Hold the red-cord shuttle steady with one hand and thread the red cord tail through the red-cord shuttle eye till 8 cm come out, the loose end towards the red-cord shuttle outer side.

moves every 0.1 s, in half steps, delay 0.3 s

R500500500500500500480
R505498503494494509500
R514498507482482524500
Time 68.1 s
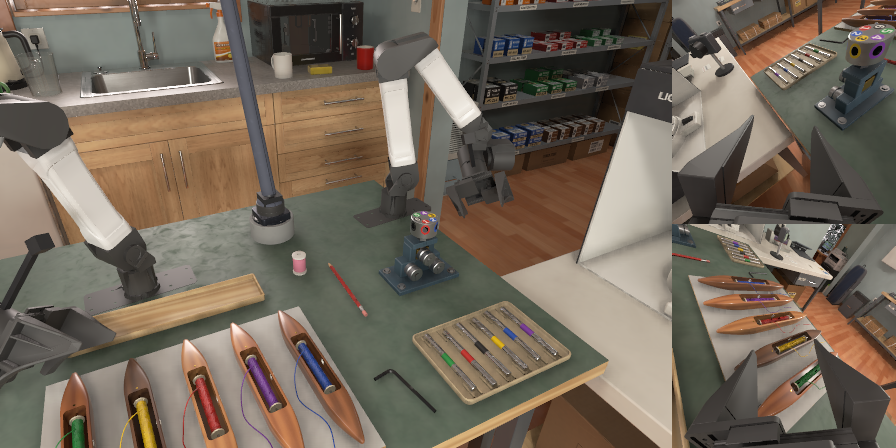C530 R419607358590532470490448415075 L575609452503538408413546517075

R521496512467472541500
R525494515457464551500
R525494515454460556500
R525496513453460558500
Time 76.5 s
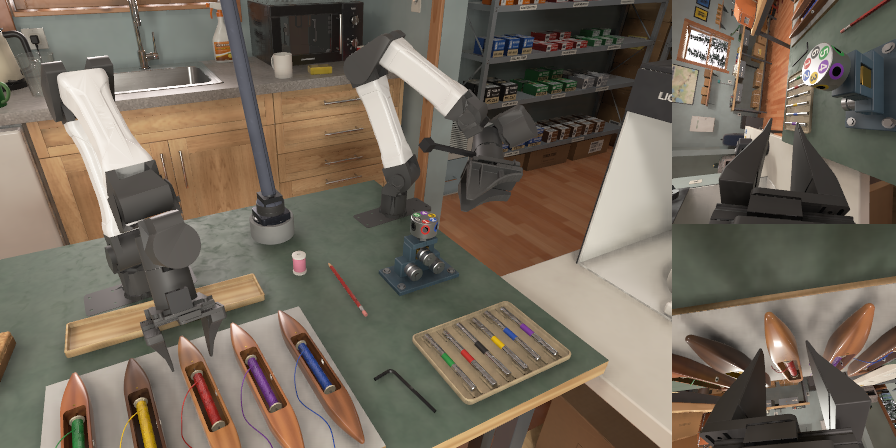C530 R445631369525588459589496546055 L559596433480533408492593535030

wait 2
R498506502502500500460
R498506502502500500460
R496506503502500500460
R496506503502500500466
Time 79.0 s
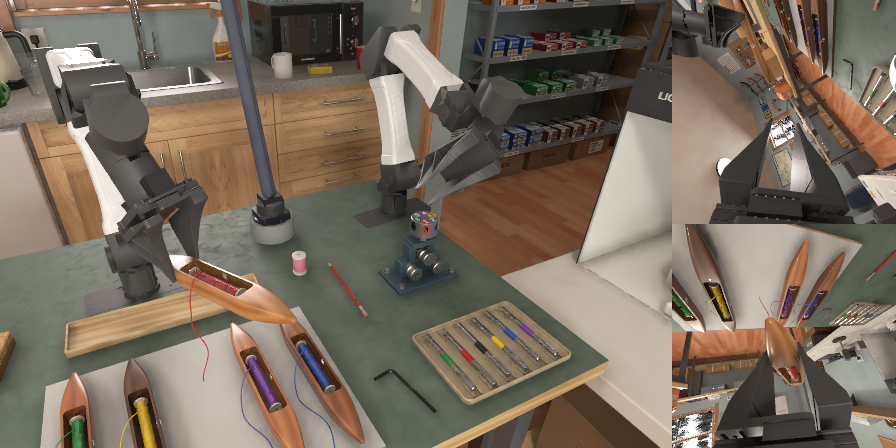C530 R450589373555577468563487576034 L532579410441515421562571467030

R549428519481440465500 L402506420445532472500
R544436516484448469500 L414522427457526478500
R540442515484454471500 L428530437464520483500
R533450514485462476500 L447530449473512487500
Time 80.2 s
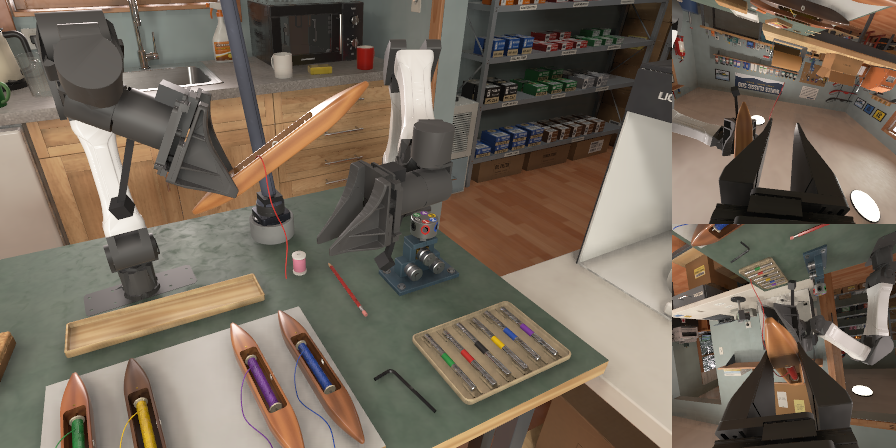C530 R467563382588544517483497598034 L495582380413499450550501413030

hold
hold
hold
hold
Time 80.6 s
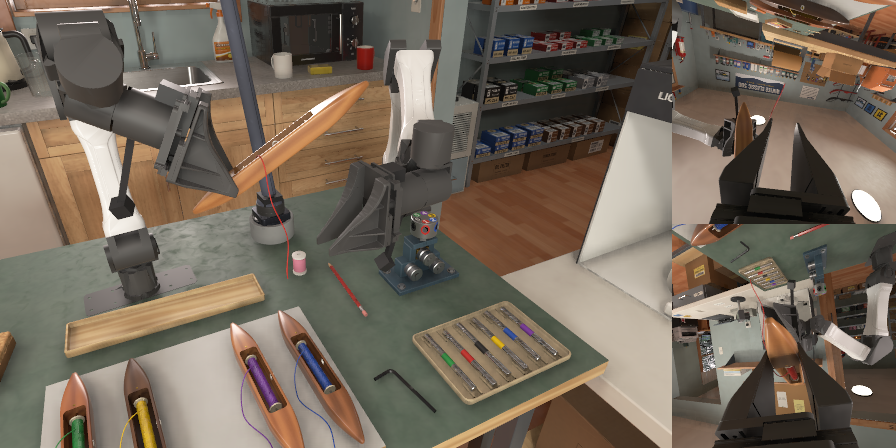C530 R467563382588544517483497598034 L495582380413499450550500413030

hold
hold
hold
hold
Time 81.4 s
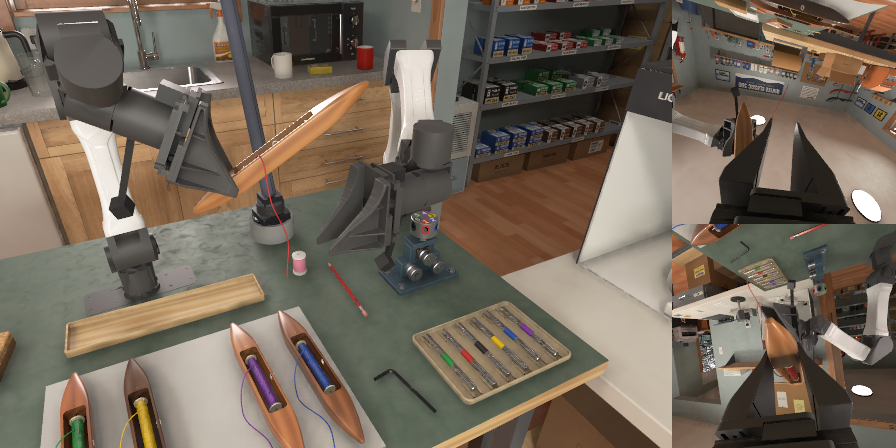C530 R467563382588544517483497598034 L495582380413499450550500413030

hold
hold
hold
hold
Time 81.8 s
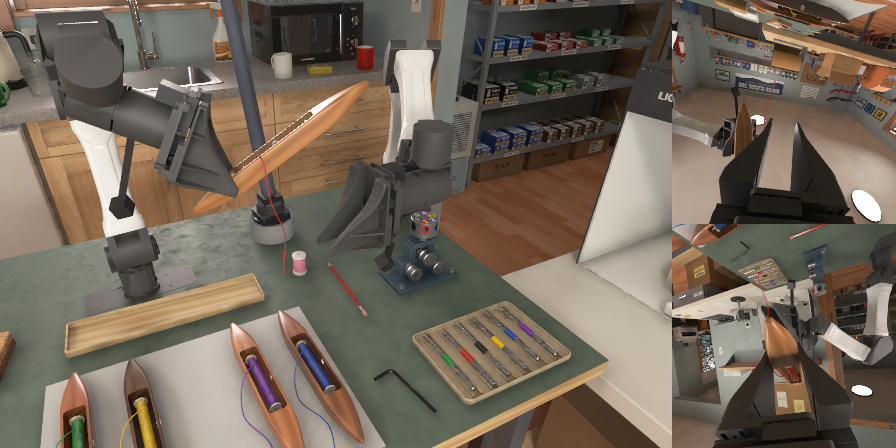C530 R467563382588544517483497598034 L495582380413499450550500413030

hold
hold
hold
hold
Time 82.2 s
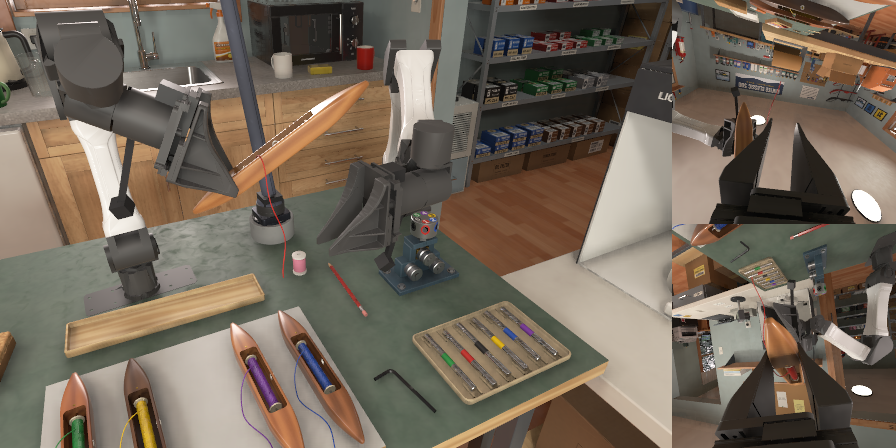C530 R467563382588544517483497598034 L495582380413499450550500413030

hold
hold
L479500498488496492492
L462502504481494485500
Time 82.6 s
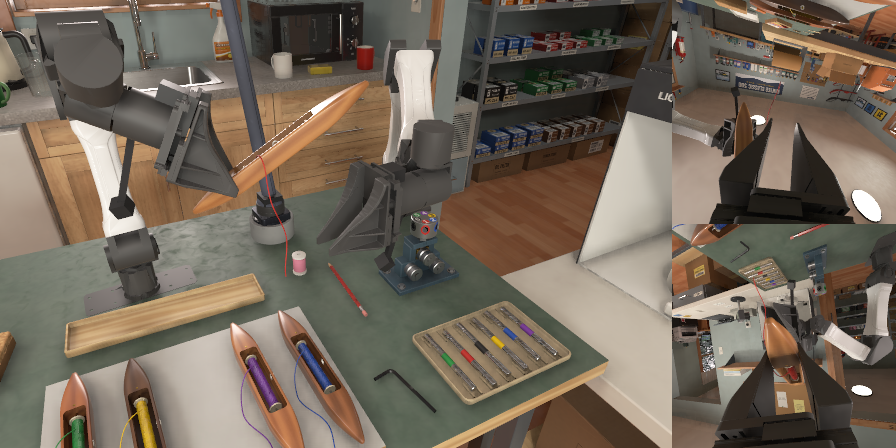C530 R467563382588544517483497598034 L495582380413499450550500413030

L453504511478494482500
L458502513478492482500
L469498508481494487500
L483496505488496492500
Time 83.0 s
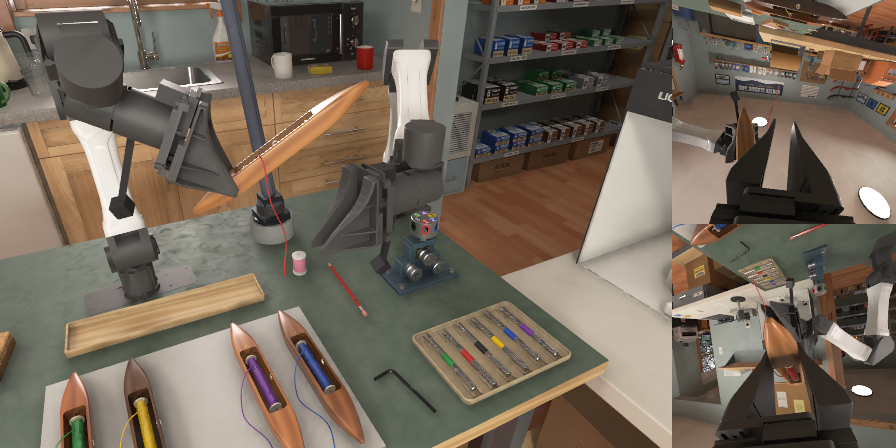C530 R467563382588544517483497598034 L491583379414499449551493414022

L491498504
hold
hold
hold
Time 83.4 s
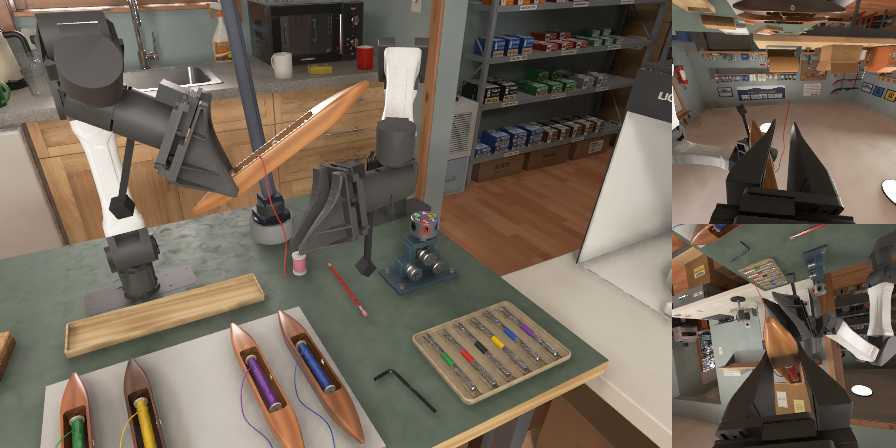C530 R467563382588544517483497598034 L485583381416501446553478418022

hold
L491498496500500500500
L484498489
L478496484
L480496482
L487500486
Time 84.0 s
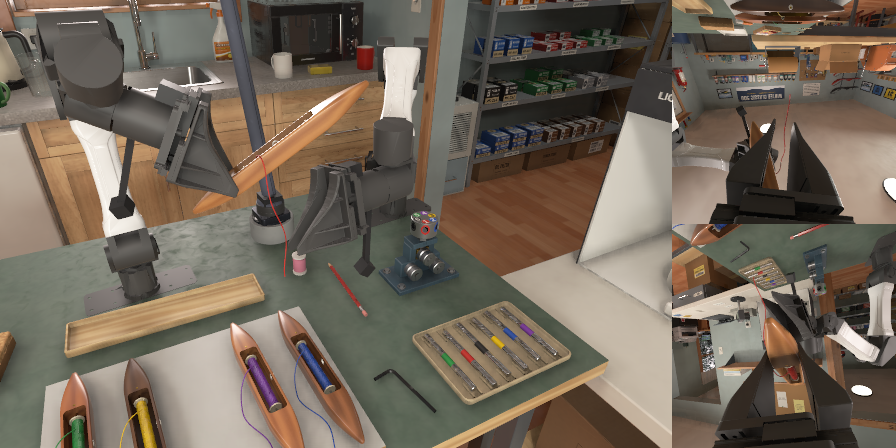C530 R467563382588544517483497598034 L484583380416501445553478418022

hold
hold
hold
hold
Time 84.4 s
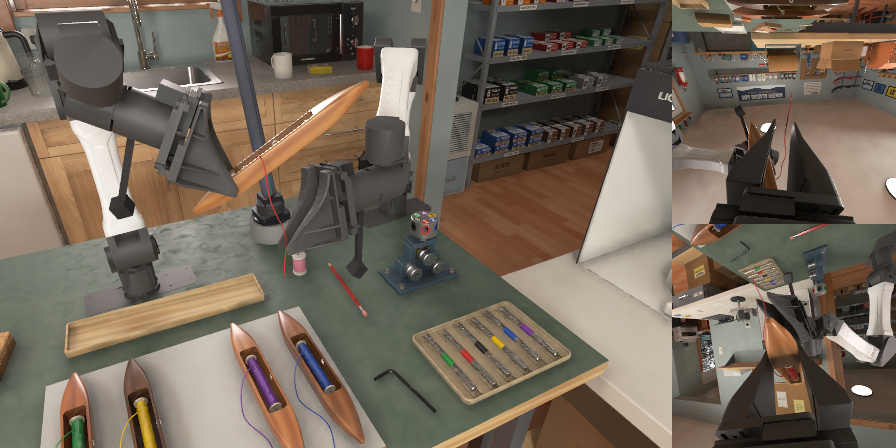C530 R467563382588544517483497598034 L481582378416500445553477418022

L497504495502500500478
hold
hold
hold
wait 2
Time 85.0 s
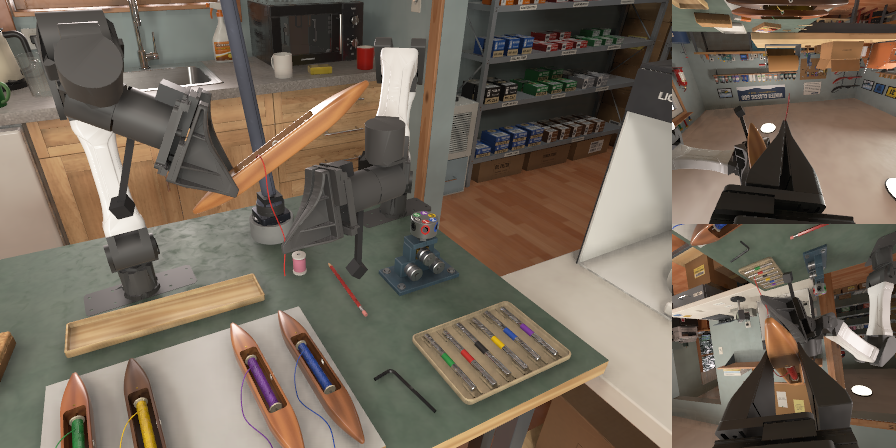C530 R467563382588544517483497598034 L481582378416500446553477418000

R510498510492488491500 L522506485510498500500
R518510517486480491500 L548506476519494502500
R526530519483474495500 L568490472525490503500
R530542516480470500500 L576470473527488503500
R529538513475470505500 L575450479529484500500
R526528509473474509500 L567434487528482496500
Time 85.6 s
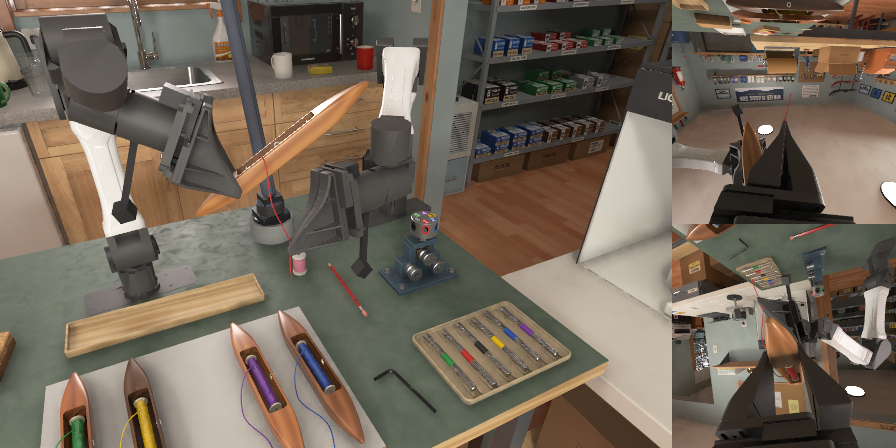C530 R468564383588544520478501597034 L485582376417503444554482418000

R522520510472478514500 L555422497530482496500
R522512506471480516500 L543412502527484495500
R518502500469486516500 L527406513525484495500
R515498495467490517500 L512406520525482495500
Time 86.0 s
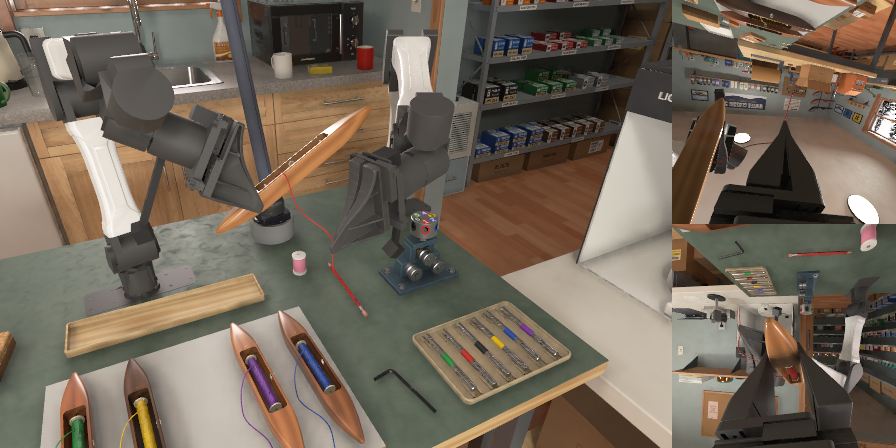C530 R473572386581552528460513591034 L499577371423516438563498422000

R515494491467494519500 L507418525527476495500
R514492489469498518500 L497436527530474496500
R513488485470502514500 L487454529530472498500
R511486484471506510500 L482466530528470498500
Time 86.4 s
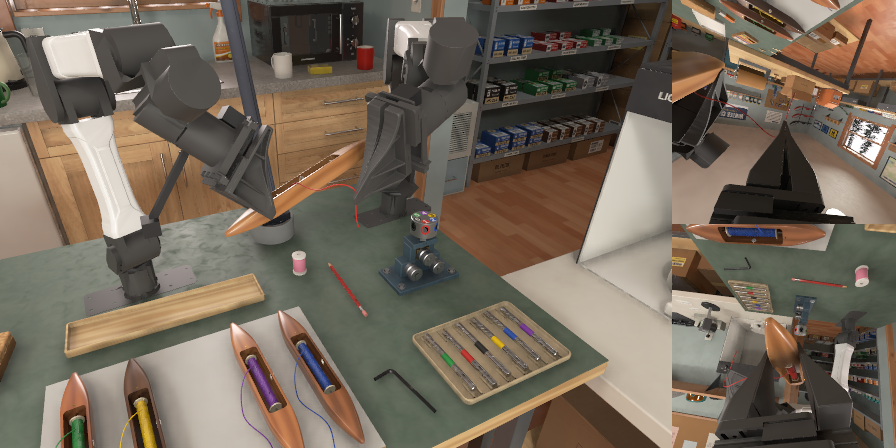C530 R475576387570567524449524583034 L505559374431530434571510430000

R505486483475510505500 L476474535525468501500
R501484484478512502500 L472480534519468502500
R500482482483514495500 L471500528517466505500
R500480482484516491500 L472518524516466507500
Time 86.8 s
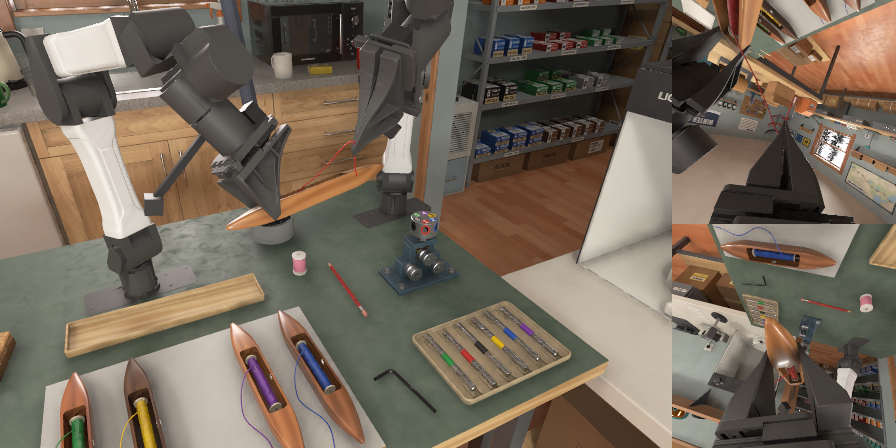C530 R477575384561579508446533578034 L503547380445544429583519447000

R498482480487516488500 L474528522514468507500
R496486478490514490500 L475526519509472506500
R499490484494512489500 L480520514503480505500
R500490488494508491500 L486512511501486504500
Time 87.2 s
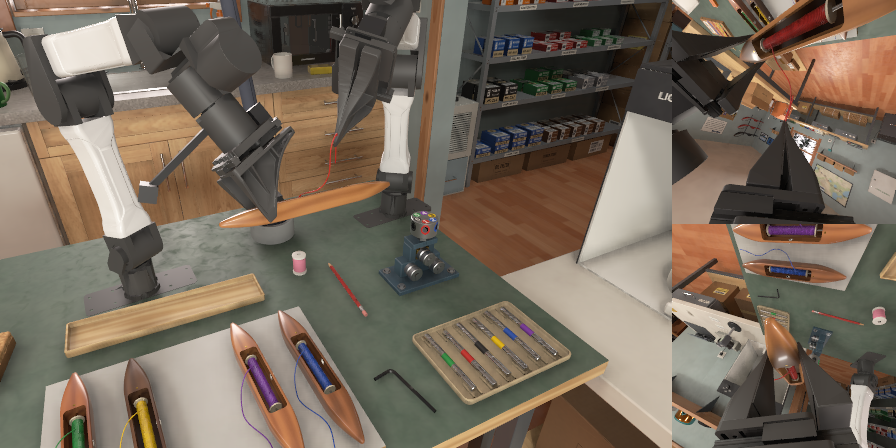C530 R476575380559581493453541578034 L498548384460552425592528471000

L493504505
R503488493496504493500 L496498503
hold
hold
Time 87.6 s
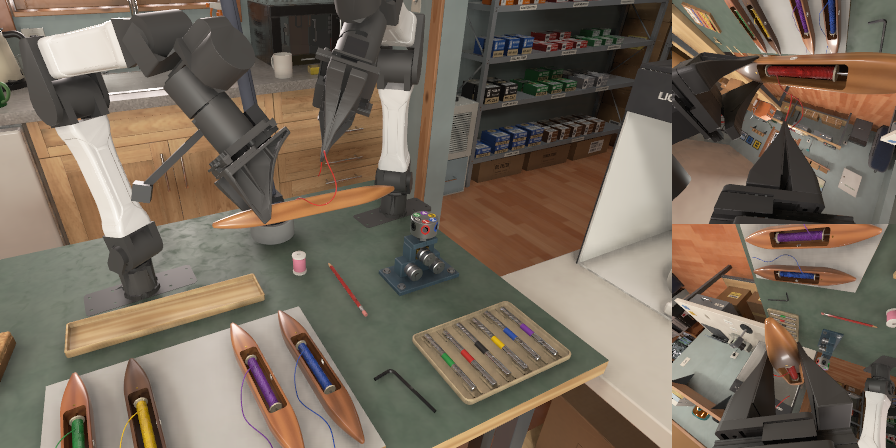C530 R474574378560579486460545580034 L494554387470556423594532486000

hold
hold
hold
hold
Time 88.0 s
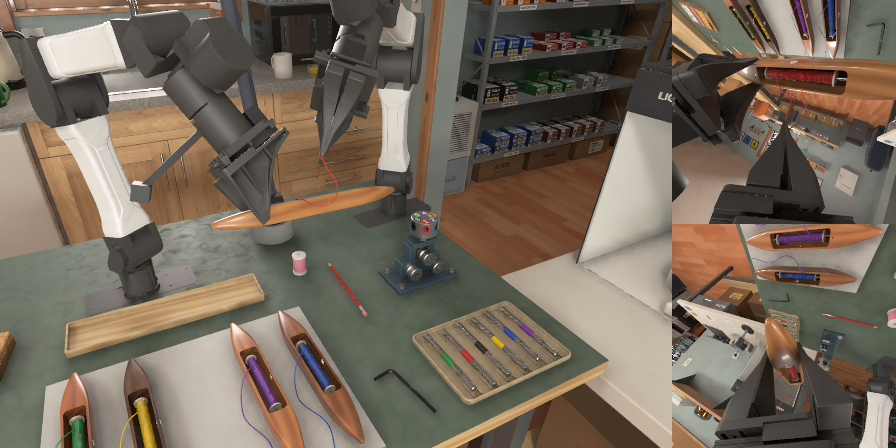C530 R474575378560579486460545580034 L493555387470556423594532487000

hold
hold
hold
hold
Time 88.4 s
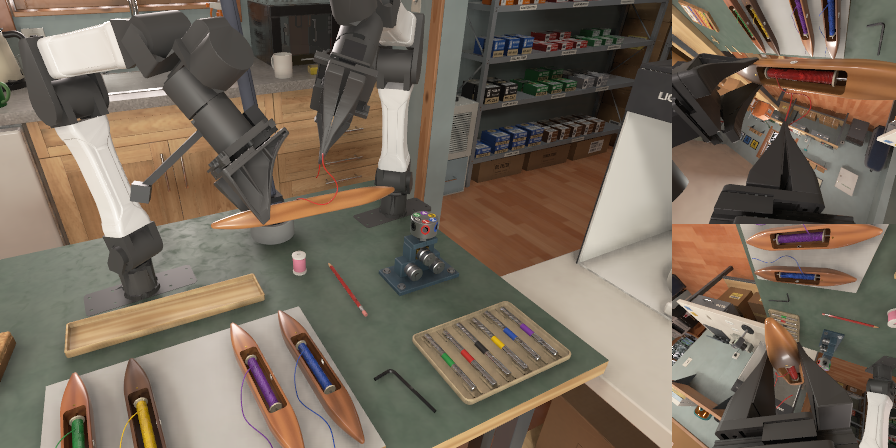C530 R474575378560579486460545580034 L493555387470556423594532487000

hold
hold
hold
hold
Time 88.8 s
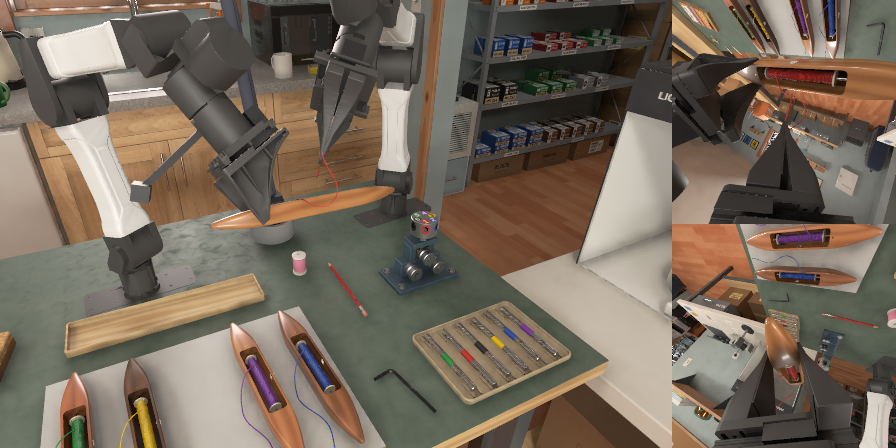C530 R474575378560579486460545580034 L493555387470556423594532487000

hold
hold
hold
hold
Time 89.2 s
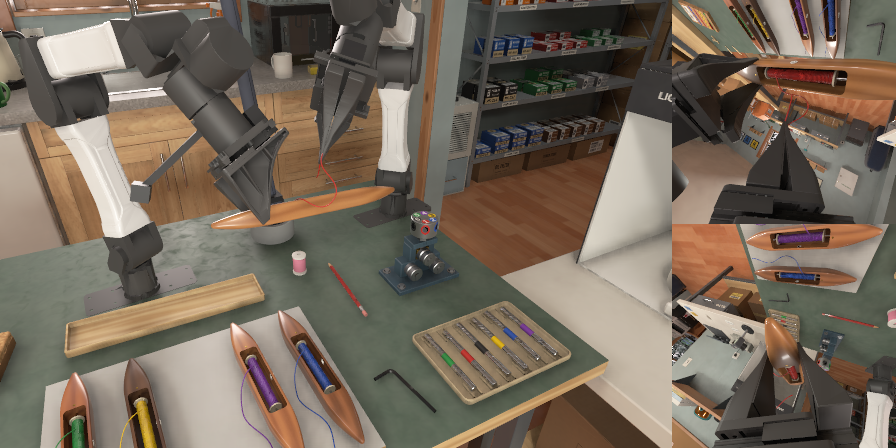C530 R474575378560579486460545580034 L493555387470556423594532487000

hold
hold
hold
hold
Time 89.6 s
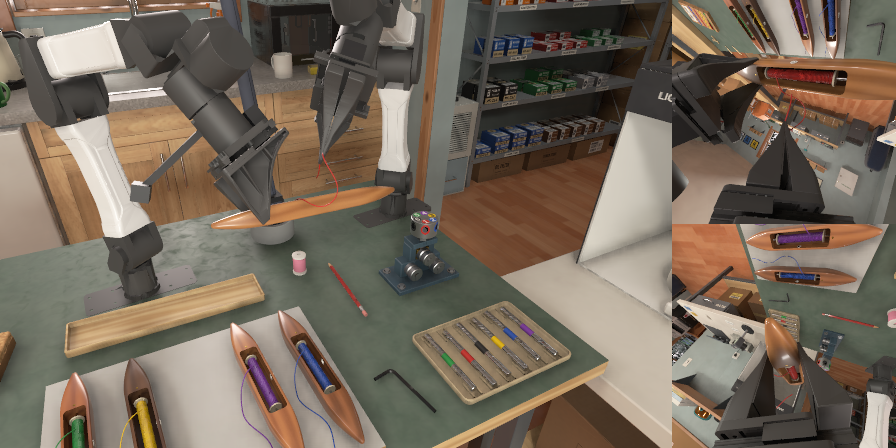C530 R474575378560579486460545580034 L493555387470556423594532487000

hold
L490502490498504500500
L480510482498508498500
L480518484497508496500
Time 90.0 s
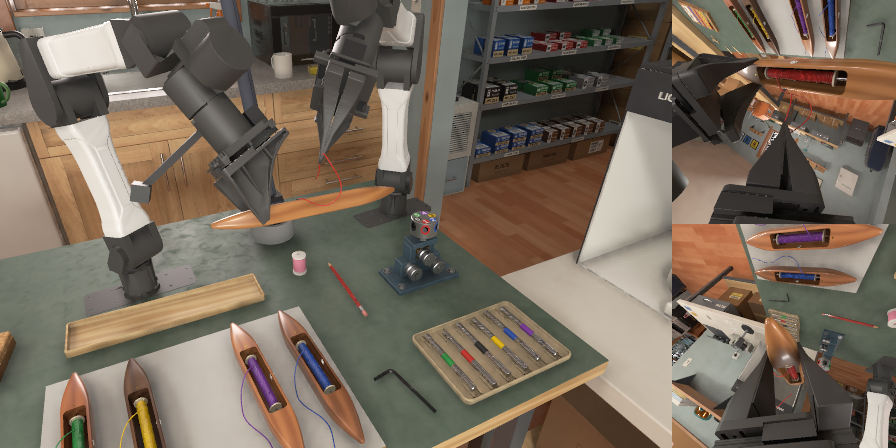C530 R474575378560579486460545580034 L493555387470556423594532487000

L489518494497504496500
L494520499
L495516503
hold
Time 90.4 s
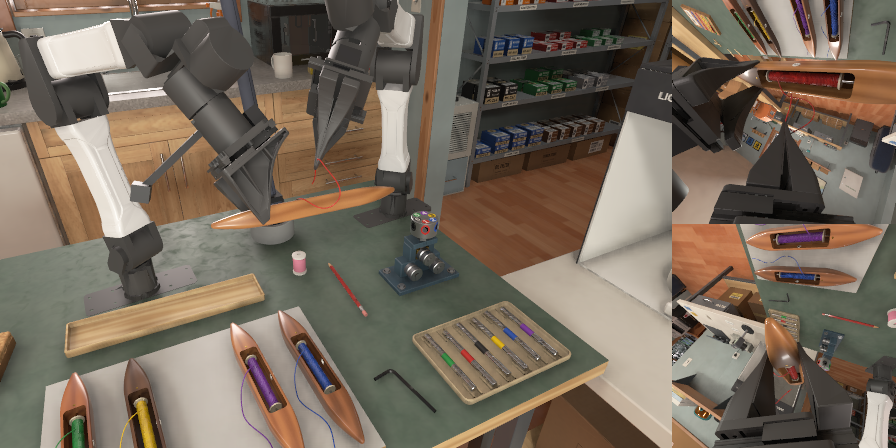C530 R474575378560579486460545580034 L491556385468556423594531484000

hold
hold
hold
hold
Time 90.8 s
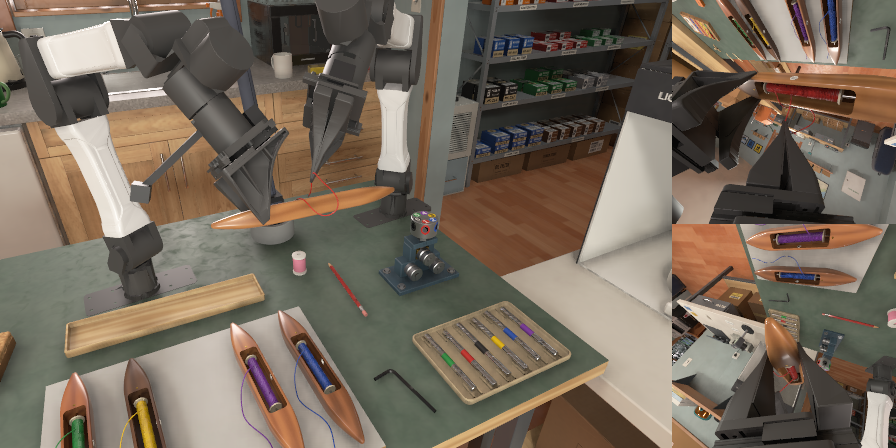C530 R474575378560579486460545580034 L490560385468557424594530483000

L500494502
L499500504
L499504504
L501506504498500500500
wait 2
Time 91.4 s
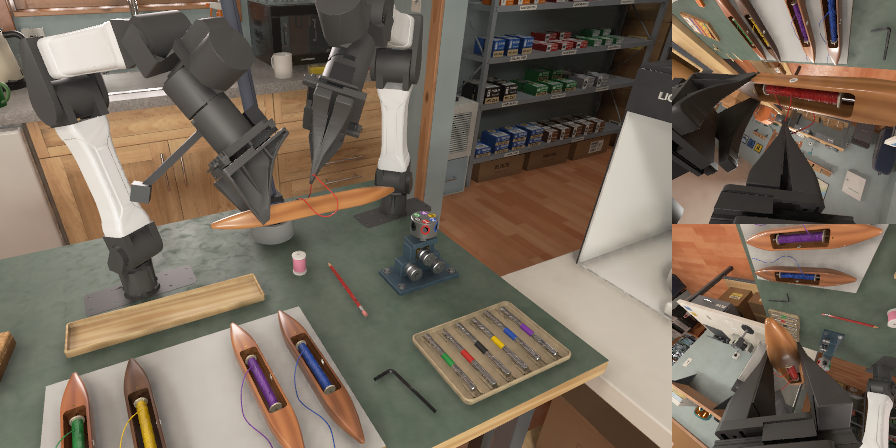C530 R474575378560579486460545580034 L490561385468557424594530483000

hold
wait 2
L498496502
L496500503498500500500
L495504505
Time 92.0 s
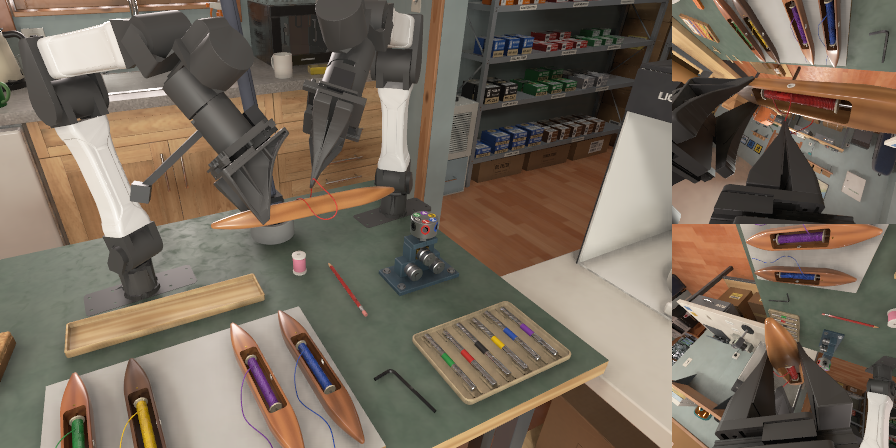C530 R474575378560579486460545580034 L490563385468557424594530483000

L492504510498502500500
L493506514
L495508513
L496508513
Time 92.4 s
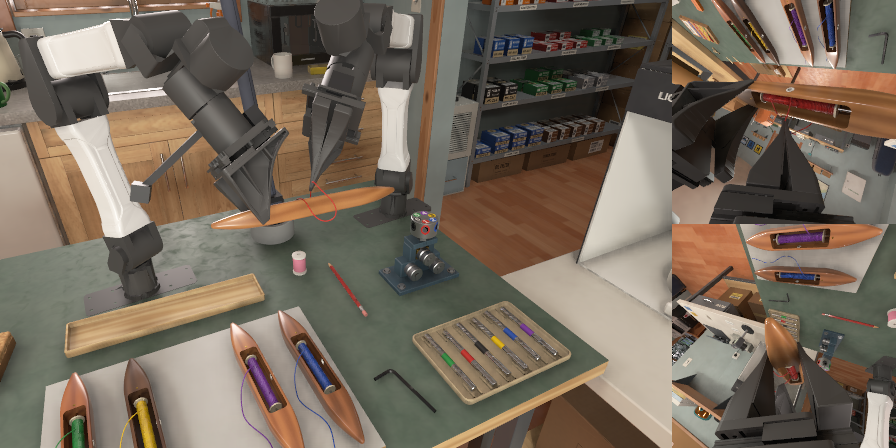C530 R474575378560579486460545580034 L490564386468557425594530483000

L496508513
L496506511498500500500
L496504509
L498500509
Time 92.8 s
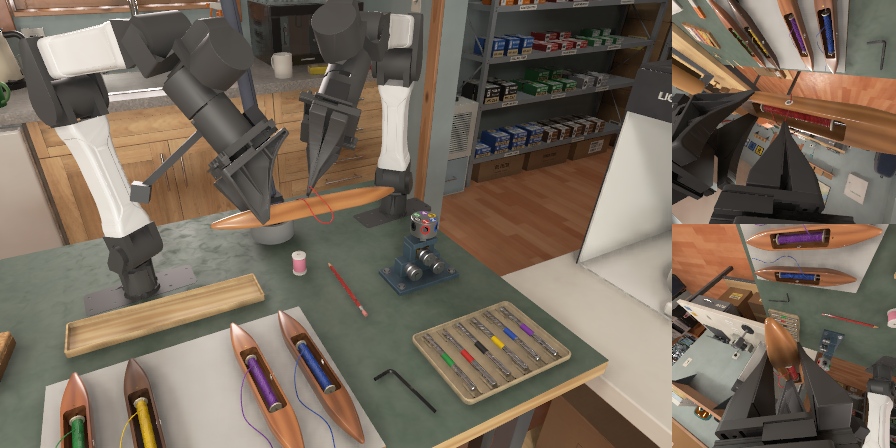C530 R474575378560579486460545580034 L489567388468558425594530482000

L500498508
hold
L498496502
hold
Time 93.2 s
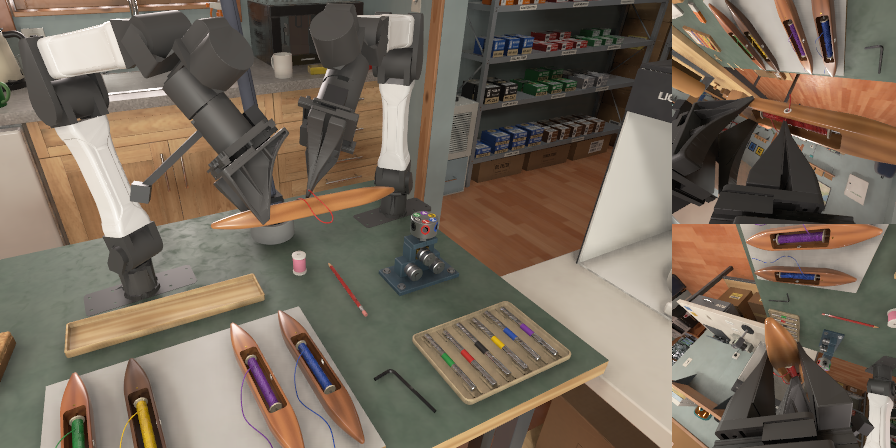C530 R474575378560579486460545580034 L488569390468558425594529482000

hold
hold
L498492502496500503512
hold
hold
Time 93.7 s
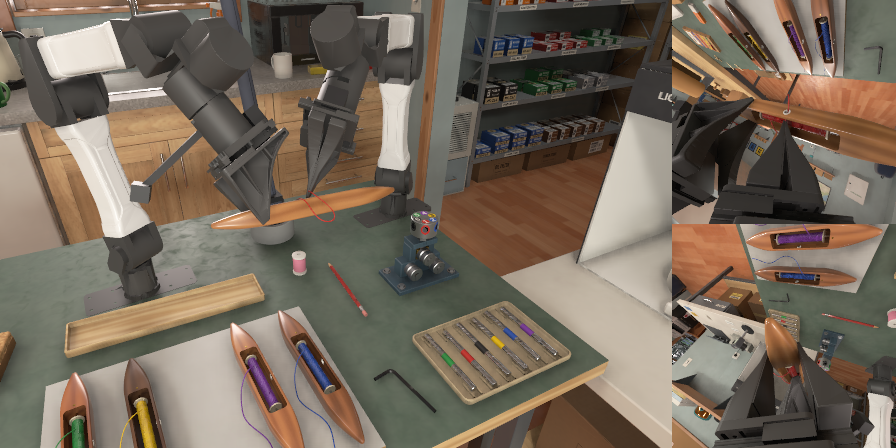C530 R474575378560579486460545580034 L488569390468558425594529482000

hold
L502492508
L504486518500498500500
L501484524496494503500
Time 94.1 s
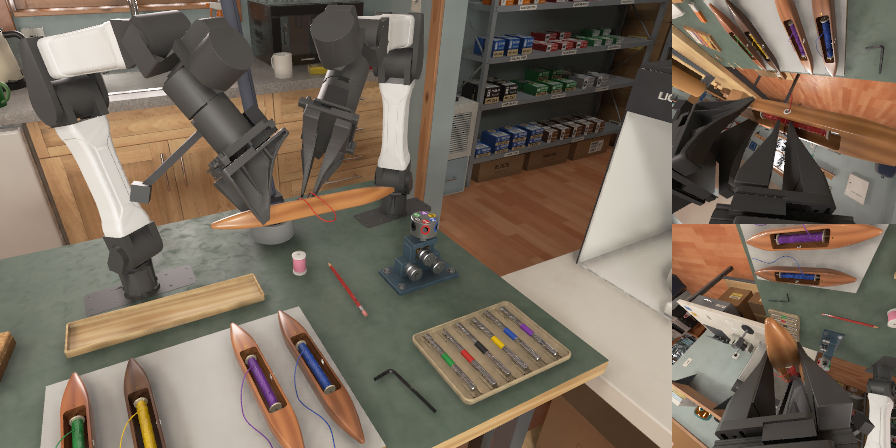C530 R474575378560579486460545580034 L488569390467557425594529482012

L501486526487486507500
L496492523480478510500
L494498520478474513500
L493504514476472513500
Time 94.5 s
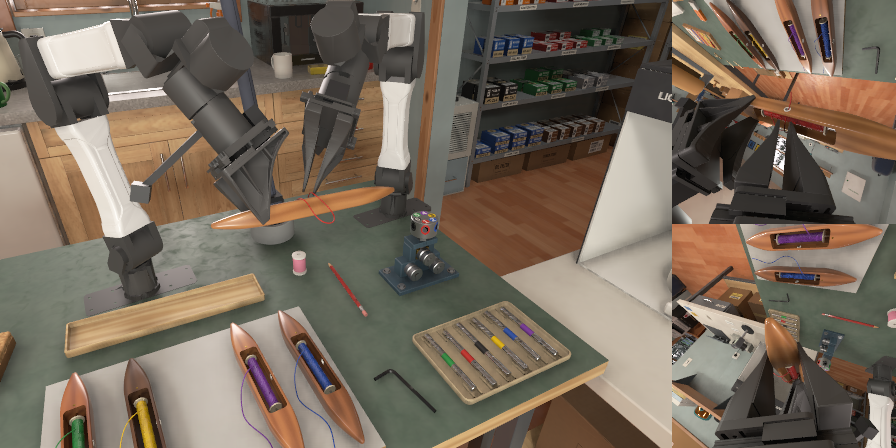C530 R474575378560579486460545580034 L489568392469556423594530484012

L495508513476472513500
L495508515476472513500
L495506517476472513500
L493512514476470513500
